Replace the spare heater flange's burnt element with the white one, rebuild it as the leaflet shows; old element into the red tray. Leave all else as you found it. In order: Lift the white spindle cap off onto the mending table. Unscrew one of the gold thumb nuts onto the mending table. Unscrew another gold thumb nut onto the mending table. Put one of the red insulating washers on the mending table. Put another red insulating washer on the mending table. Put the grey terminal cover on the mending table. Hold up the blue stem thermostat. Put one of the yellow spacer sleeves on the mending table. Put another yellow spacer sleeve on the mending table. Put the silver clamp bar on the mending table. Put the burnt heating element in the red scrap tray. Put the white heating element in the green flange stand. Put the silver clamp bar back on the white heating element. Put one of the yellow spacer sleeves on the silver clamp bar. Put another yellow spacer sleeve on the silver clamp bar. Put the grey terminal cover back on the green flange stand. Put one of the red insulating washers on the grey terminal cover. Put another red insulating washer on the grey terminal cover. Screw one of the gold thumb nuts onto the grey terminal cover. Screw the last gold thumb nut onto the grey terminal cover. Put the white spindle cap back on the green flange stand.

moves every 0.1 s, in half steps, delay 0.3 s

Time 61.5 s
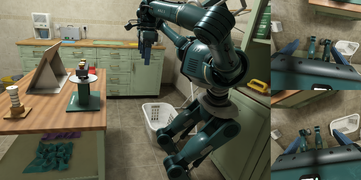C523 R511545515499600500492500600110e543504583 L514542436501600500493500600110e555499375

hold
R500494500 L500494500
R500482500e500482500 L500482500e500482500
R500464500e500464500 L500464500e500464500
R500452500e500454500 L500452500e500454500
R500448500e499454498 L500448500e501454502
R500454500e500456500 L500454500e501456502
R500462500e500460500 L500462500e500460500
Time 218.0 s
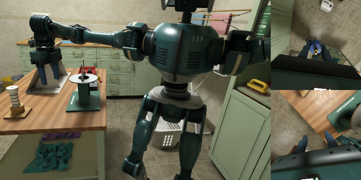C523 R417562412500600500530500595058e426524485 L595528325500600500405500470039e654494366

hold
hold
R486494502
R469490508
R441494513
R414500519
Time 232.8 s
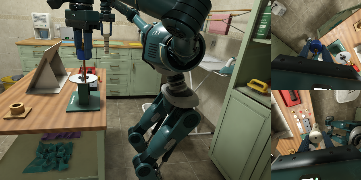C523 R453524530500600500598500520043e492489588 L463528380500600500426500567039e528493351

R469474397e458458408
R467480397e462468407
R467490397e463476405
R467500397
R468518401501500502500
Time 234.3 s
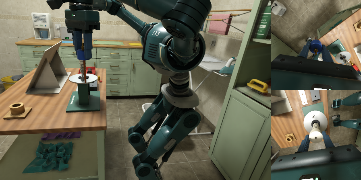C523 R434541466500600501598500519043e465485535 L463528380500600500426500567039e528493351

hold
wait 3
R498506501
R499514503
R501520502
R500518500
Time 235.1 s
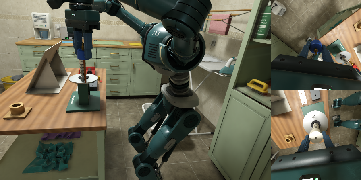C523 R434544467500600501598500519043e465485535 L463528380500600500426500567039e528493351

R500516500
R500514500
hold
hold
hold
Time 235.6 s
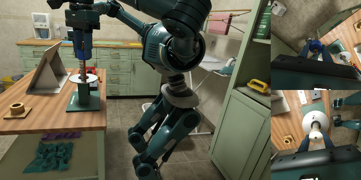C523 R434549467500600500598500519043e464487535 L463528380500600500426500567039e528493350

R501512502
R501526502
R501544502
R501556502
R501562502
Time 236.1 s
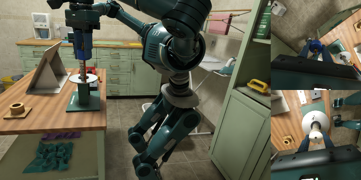C523 R434552467500600500598500519043e463488536 L463528380500600500426500567039e528493350

R501560502
R501560502e491518492
R503554501
R503538501
R501524502502500499515
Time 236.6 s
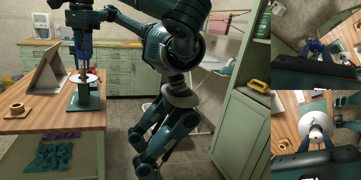C523 R434568467500600500598500519043e460495535 L463528380500600500426500567039e528493350

R501512502
hold
hold
hold
hold
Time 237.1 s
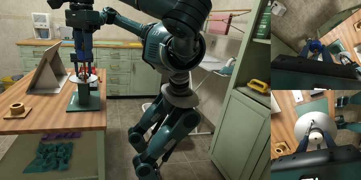C523 R434575467500600501598500519058e459497534 L463528380500600500426500567039e528493350

hold
R500484500
R500464500498500501496
R497436505
R495418512
R485416526
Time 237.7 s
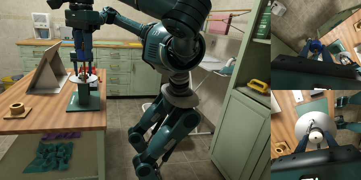C523 R434571467500600500598500519057e460496535 L463528380500600500426500567039e528493350

R478428543
R470458564
R464486577e510498551
R458516585e508510552
R458540585
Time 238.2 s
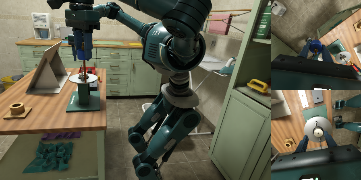C523 R430552477500600500598501519054e463490544 L463528380500600500426500567039e528493350

R461560582
R465570574
R469580567
R473586559
R478592549
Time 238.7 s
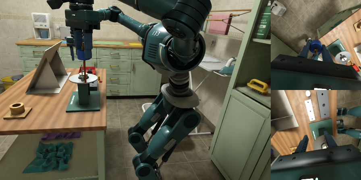C523 R419563499500600500598500519054e464497557 L463528381500600500426500567039e528493351

R481596540e489540506
R484598530
R490590520
R497570511
R499546504
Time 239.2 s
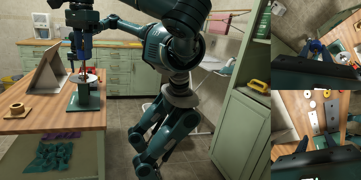C523 R412588511500600500598500519054e462508562 L463528380500600500426500567039e528493350

R500522500
hold
hold
hold
hold
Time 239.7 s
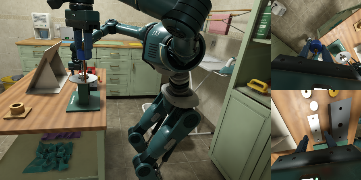C523 R412600513500600500598500519054e461514561 L463528380500600500426500567039e528493350

R500514500
R501530502
R503548501
R500554500500502500500
R502546499
R500528500
R500512500
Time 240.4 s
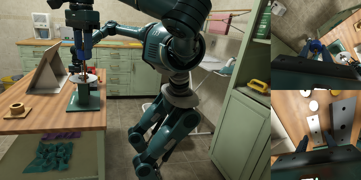C523 R412607513500600500598500519054e460519560 L463528380500600500426500567039e528493350

hold
hold
R500502500500500500460
R500502500500500500460
R500502500499500498460
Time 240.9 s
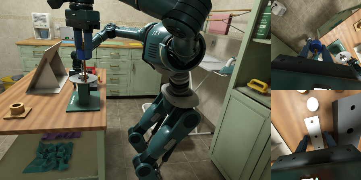C523 R412612513499600500598501518054e459521559 L463528380500600500426500567039e528493350

hold
hold
R502502499502500499460
R504502501502500499460
hold
hold
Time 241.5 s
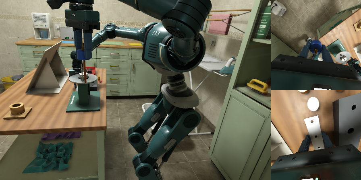C523 R412612513500600500598500518040e459521559 L463528380500600500426500567039e528493350

hold
R502486499
R502466499
R497438499
R499420496e510454512
R502406493e511448509
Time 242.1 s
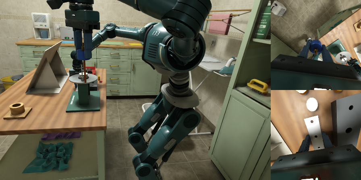C523 R412609513500600501598500518040e459519559 L463528380500600500426500567039e528493350

R504398492e514448510
R505394488e515450508
R507396483e513454502
R512400477e513452496
R514400470
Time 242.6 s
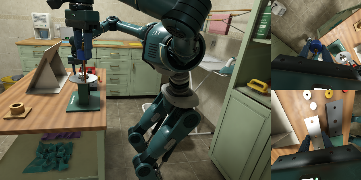C523 R413584511500600501598500518040e463506562 L463528380500600500426500567039e528493350

R518404463
R522412457
R528422445
R535430432
R540452422
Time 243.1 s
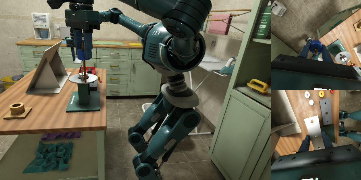C523 R418558502500600501598500518040e466495559 L463528380500600500426500567039e528493350

R544472415e498472448
R544496415e495480445
R539512425e493492452
R528520445e493502464
R517518467e496504480
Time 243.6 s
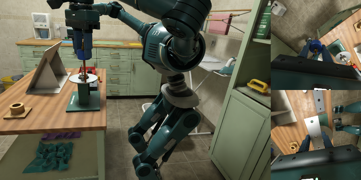C523 R429547482500600501598500518040e465487547 L463528380500600500426500567039e528493350

R508512487e498502492
hold
hold
hold
hold
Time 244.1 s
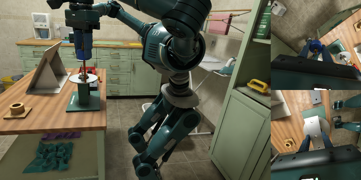C523 R433551473500600501598500518040e464487541 L463528381500600500426500567039e528493350

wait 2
R501502491
R504506480500498500500
R505510471
R507510468
R504512480
R502512493498500501500
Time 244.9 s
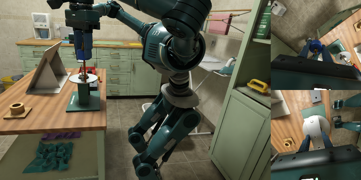C523 R434553470500600501598500519040e463488538 L463528380500600500426500567039e528493350

R500508500
hold
R500500500
hold
R500500500
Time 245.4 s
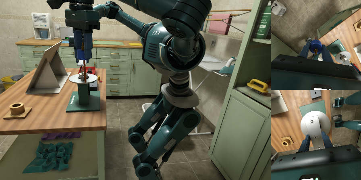C523 R434555467500600500598500519040e462489536 L463528380500600500426500567039e528493350

R500508500
R500520500
R500536500
R500546500
R501548502
R501542502
R502532499
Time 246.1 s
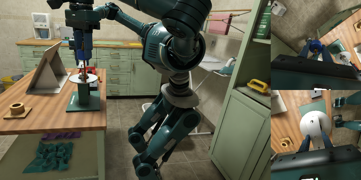C523 R434561467500600500598500519040e461493535 L463528380500600500426500567039e528493350

R500520500500500500514
R500508500
hold
hold
hold
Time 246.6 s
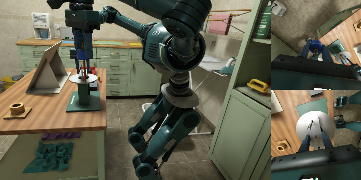C523 R434570467500600500598500519045e459496535 L463528380500600500426500567039e528493350

hold
R500484500500500500475
R501466502e509478501
R500440506
R499420517
R500424540
